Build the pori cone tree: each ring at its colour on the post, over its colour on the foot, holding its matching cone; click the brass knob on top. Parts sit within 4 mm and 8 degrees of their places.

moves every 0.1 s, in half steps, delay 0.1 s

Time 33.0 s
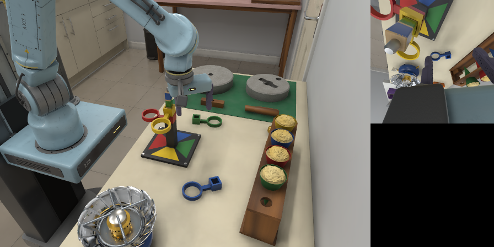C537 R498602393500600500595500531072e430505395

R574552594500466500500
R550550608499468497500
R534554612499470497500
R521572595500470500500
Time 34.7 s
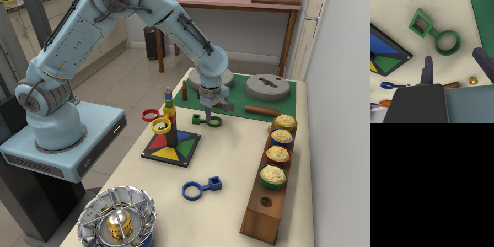C537 R517633428500600500571500571072e463525402

R500542511
R500536506500500500487
R503522503
R506506502
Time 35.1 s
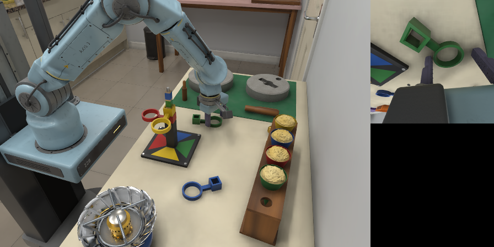C537 R517641430500600500571500571065e467529403

hold
hold
R499500502500500500490
hold
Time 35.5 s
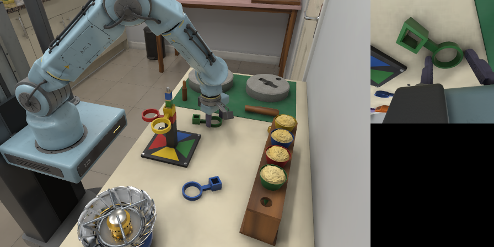C537 R517641431500600500571500571057e468530403

R500500500
hold
R500498500500500500494
R500484500
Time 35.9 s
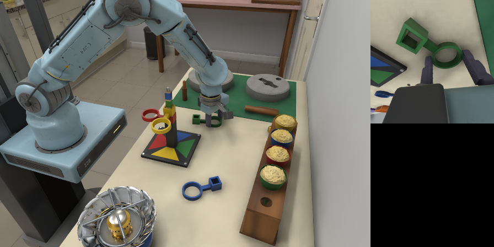C537 R517641431500600500571500571052e468530404

R500470500
R500460500
R500460500
R500474500
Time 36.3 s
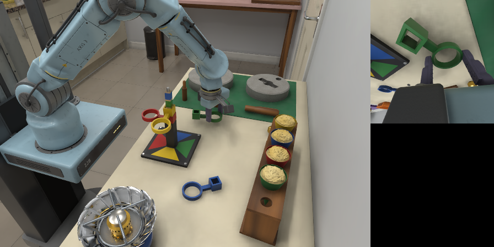C537 R517634431500600500571500571052e465527403

hold
hold
hold
R500482500
R500458500
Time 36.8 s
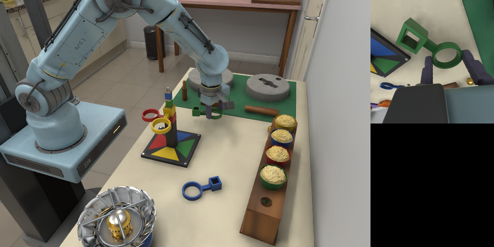C537 R517632431500600500571500571052e464526403

R498422499
R494394493500502500500
R485380479500504500500
R475384461502508501500
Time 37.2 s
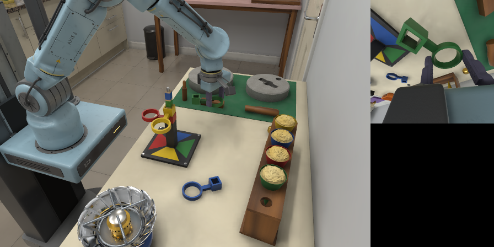C537 R517617430501600500571500570052e455518403

R462394441502512501500
R451410425500514500500
R445420414499516502500
R443426409499518502500
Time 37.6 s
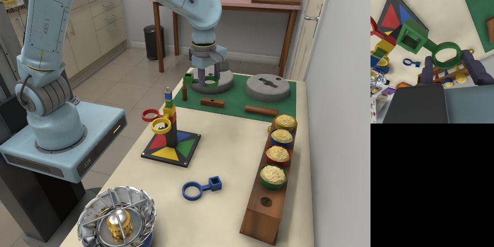C537 R509593418501600500576499564052e437507400

R445432414500518500500
R453444426500514500500
R470472448499510502500
R484500472
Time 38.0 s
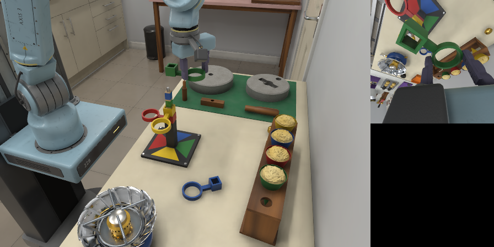C537 R498578400501600500584499555052e420500402

R493508486
R496504494500502500500
R499502497
hold
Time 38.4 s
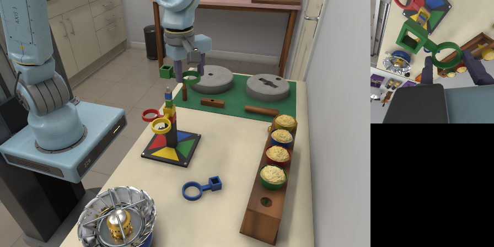C537 R496578396500600500585500553052e418499402

hold
R500518500
R499536502
R499548502
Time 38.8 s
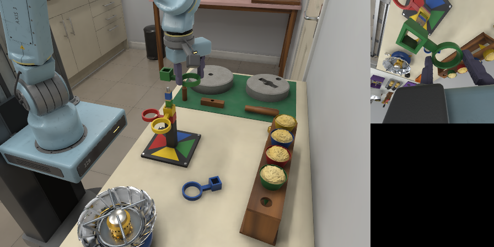C537 R495581395500600500585500552052e419500401

R499552502
R497542501
R500532500
R500540500
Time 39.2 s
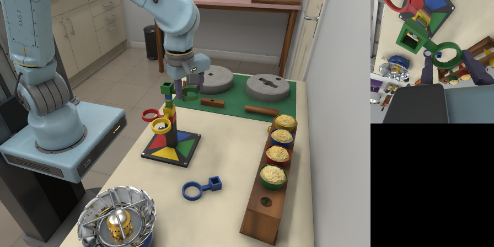C537 R495591396500600500585500552052e422501399

R500554500
R500550500
R500534500
R500518500
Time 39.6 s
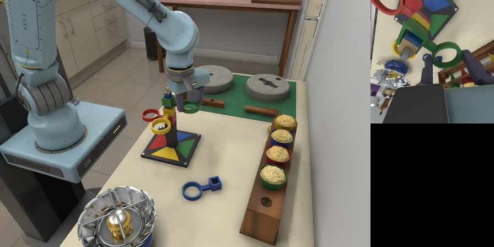C537 R495600396500600500585500552052e427503396

R500510500500500500510
R500504500500502500504
hold
hold
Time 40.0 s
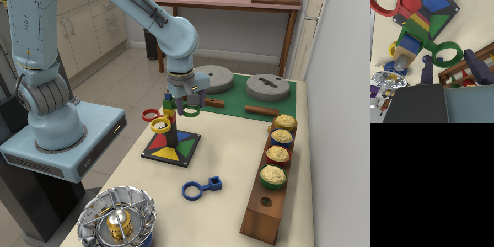C537 R495603396500600500586500551056e428504395

R500498500500500500506
R498500499
R494500498
hold
hold
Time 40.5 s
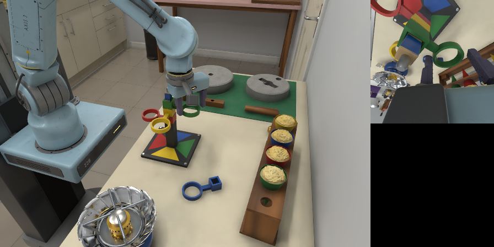C537 R495603395500600500586500551062e428504395

hold
hold
hold
R500482500
R500468496500504500509
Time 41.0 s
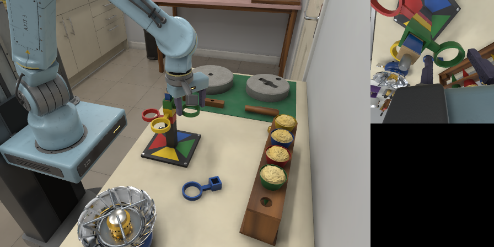C537 R495603395500600500586500551062e428504395

R500478474500534500500
R502502449500568500500
R501532425500586500500
R500560411500590500500
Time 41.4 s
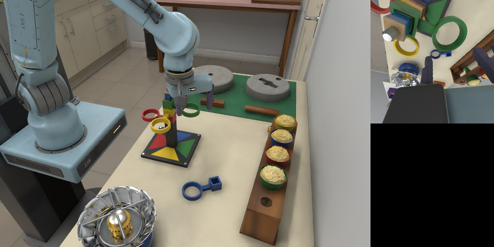C537 R495600388500600500598500519071e426503396

R502580412500592500500
R502592423500594500500
R501596446500590500500
R502596464500582500500
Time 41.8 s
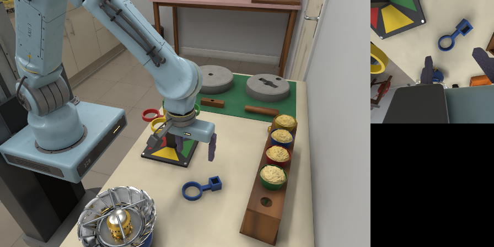C537 R495615372500600500591500459071e436510387

R501574483498558499500
R500546494498536499500
R500522500498518499500
R500510500500506500500
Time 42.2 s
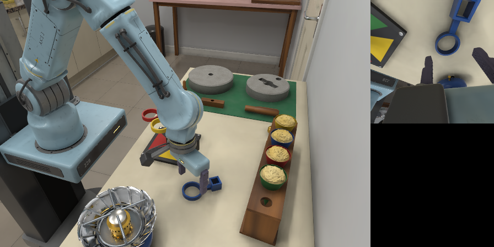C537 R496632367500600500561500421071e446517384

hold
R500500500
hold
hold
R503518497
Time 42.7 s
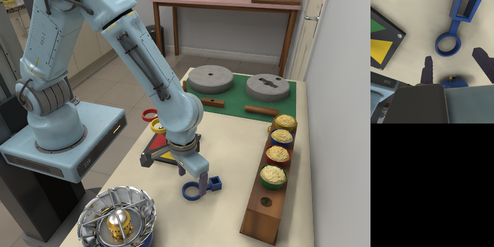C537 R495633367500600500560500420071e447518384

R508536497
R508542497
R503534499498500499487
R502520496
